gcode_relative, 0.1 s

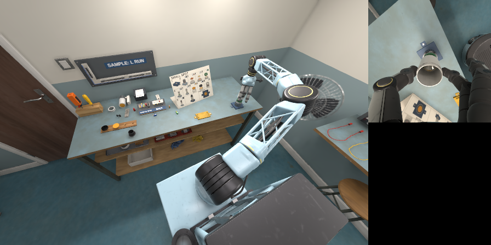R 575 -684 157, 0 -1 -100, -75 66 -1, 54, tips 0 -40 176, 30 95 176, 0 37 178, -30 95 176. Base. Camera 8 170 857, 55 -27 -79, -43 -90 0

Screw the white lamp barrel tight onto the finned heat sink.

G91 G1 X0.0 Y0.0 Z0.0 A0.0 B0.0 C0.0 S39.1
